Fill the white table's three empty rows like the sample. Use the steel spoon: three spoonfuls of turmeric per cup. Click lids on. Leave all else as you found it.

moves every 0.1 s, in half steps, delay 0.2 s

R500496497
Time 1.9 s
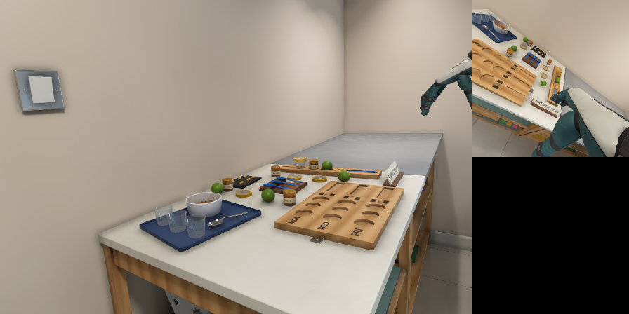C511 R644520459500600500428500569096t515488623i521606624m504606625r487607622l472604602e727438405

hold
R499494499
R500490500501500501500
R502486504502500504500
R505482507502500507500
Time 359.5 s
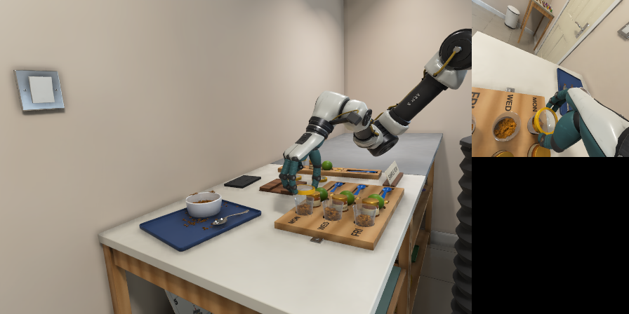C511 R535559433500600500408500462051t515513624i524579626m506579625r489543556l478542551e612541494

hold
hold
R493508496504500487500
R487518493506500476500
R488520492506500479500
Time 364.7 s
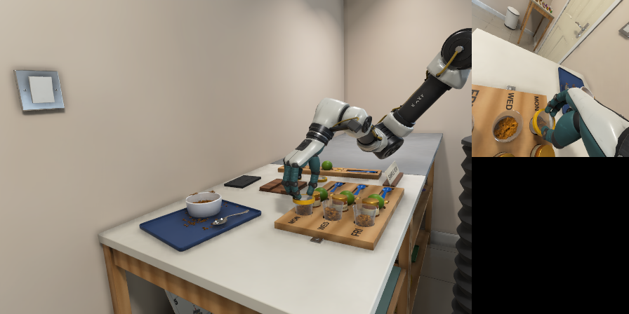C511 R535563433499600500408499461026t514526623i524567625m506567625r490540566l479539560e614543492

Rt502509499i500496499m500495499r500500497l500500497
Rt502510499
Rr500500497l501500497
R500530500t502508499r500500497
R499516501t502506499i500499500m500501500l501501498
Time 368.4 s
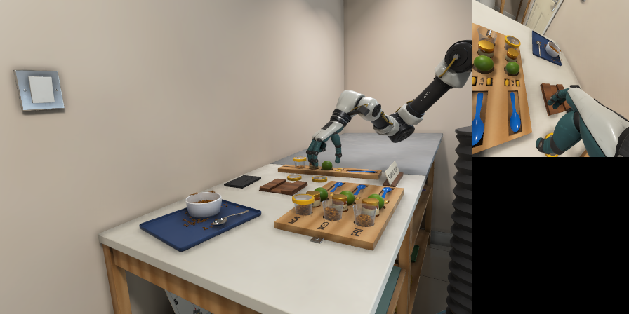C511 R570559500500600500402500479069t515505624i524589625m506589625r490540566l478539559e657540547

hold
R485496519500502500500
R469498545500504500500
R452500570500506500500
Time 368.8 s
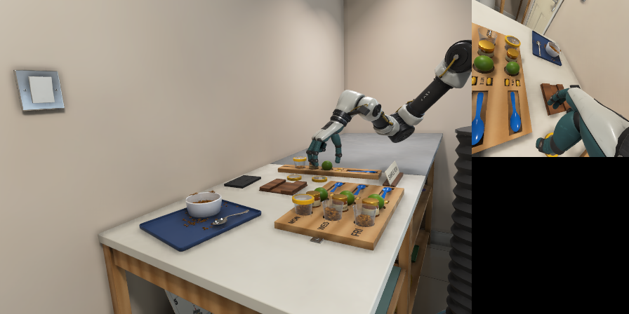C511 R570559500500600500402500479069t515505624i524589625m506589625r490540566l478539559e657540547

R442504580500506500500
R438510584500506500500
R441518581500506500500
R446536576501506501500
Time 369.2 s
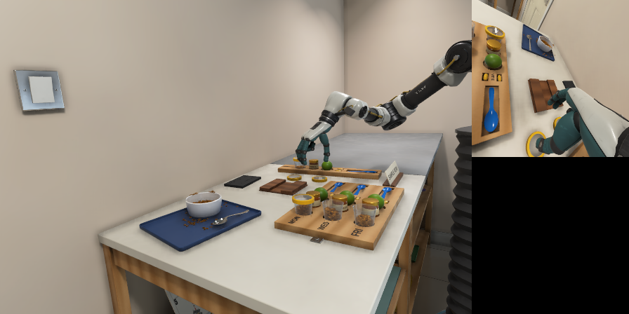C511 R561560513500600500402500482069t515505624i524589625m506589625r490540566l478539559e654527558

R453552565501504501500
R469560542501504501500
R485554519
R499534504
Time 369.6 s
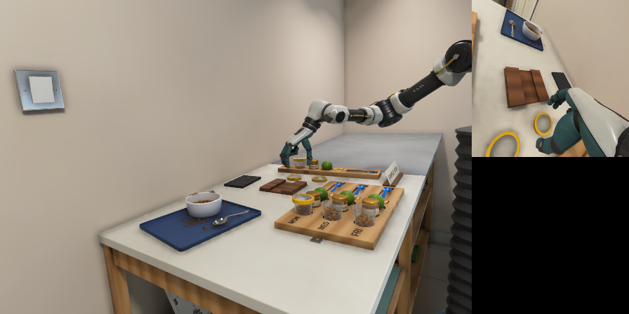C511 R550567529501600500401501486069t515505624i524589625m506589625r490540566l478539559e651526557

hold
hold
hold
R501498499
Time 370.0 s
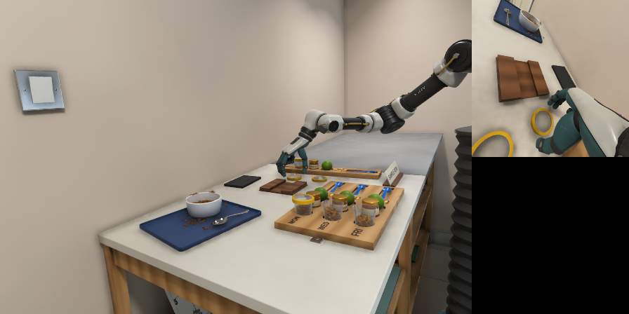C511 R548575532500600500401500487069t515505624i524589625m506589625r490540566l478539559e651531553

hold
R501500499
R501514496
R503524494t500510500i500492500m500492500
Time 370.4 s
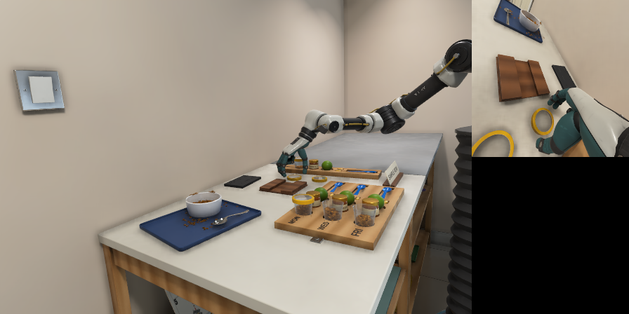C511 R548575532500600500401500487069t515505624i524589625m506589625r490540566l478539559e651531553

R503516494t500513500i500488500m500488500
Rt500513500i500488500m500488500
R504502498499500499500t500505500i500494500
R503502500i499500500m500501500
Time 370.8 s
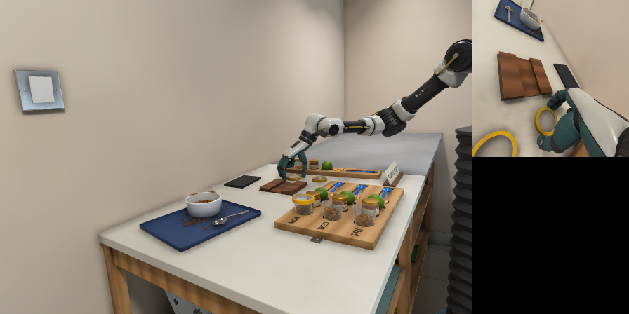C511 R548578531500600500401500487056t515512624i524582626m506583625r490540566l478539559e651534550

Rt501508499i499499499m500500499r500500498l501500498
R504494498t501511499i499497499m500499499r500500497
R504468493500498500500l501500497
R501438479500492500500t501511499i499492500m500494499r500500497
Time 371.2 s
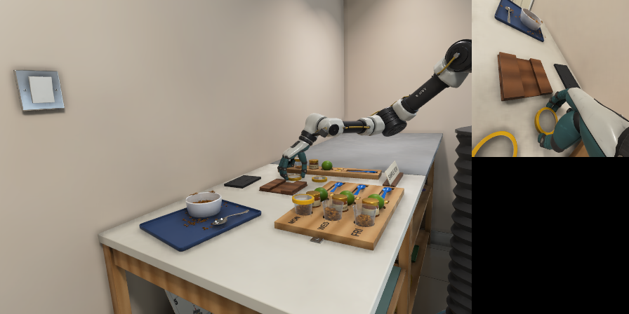C511 R548578531500600500401500487052t515513624i524580625m506580625r490540565l479539559e651534550

R502420450500482500500m500493499r500500497l501500498
R503422423500474500500l500500498
R505442404500468500500r500500497l500500498
R503462391500464500500
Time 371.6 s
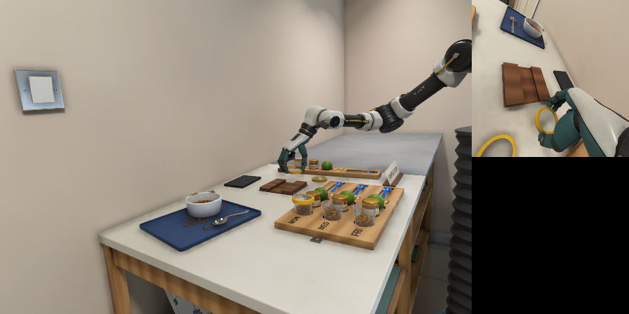C511 R548569527500600500402500481051t515515624i524580626m506580625r490540562l479539556e649530553

R504478384500462500500t500512498m500495499r500501497l500501498
R504486384500460500500
R504492384500460500500
R503496385500460500500t501512499r500501499l500501498
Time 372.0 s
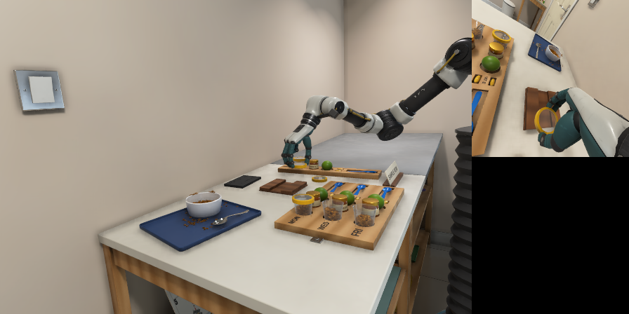C511 R548560506500600500409500458051t515514624i524580626m506580625r490540559l479540554e642538539

R506498385500460500500
R506496385500460500500
R506496385500462500500r499501499l500501499
R504496384500462500500
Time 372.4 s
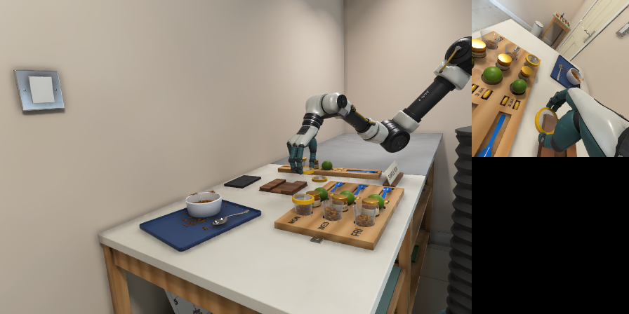C511 R548560483500600500425500434051t515514624i524580626m506580625r490541557l478541551e636544517

R504496384500460500500
R504496384500460500500
R506496388500462500500
R507496387499462501500
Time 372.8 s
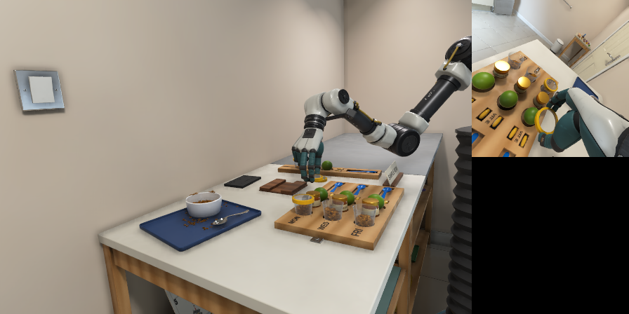C511 R549560459500600500446500416051t515514624i524580626m506580625r490542556l478542551e630543494

R504496387499462501500
R506496391500462500500
R504496411500470500500
R505496436499478501500
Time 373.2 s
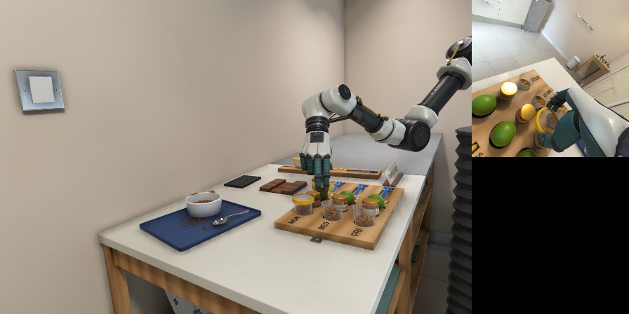C511 R549560436500600500471500404051t515514624i524580626m506580625r490542556l478542551e626536476

R504496469
R504496490
hold
hold
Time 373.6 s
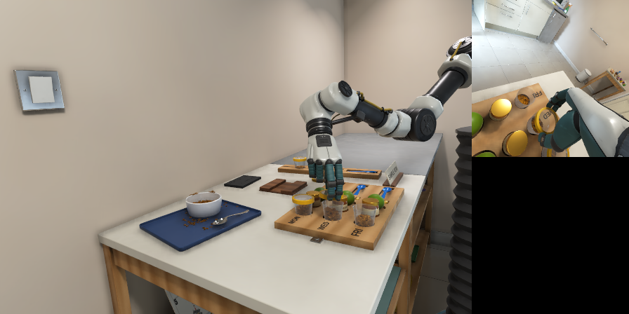C511 R549560422500600500487500401051t515514624i524580626m506580625r490542556l478542551e624528467

hold
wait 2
R504496501
hold
hold
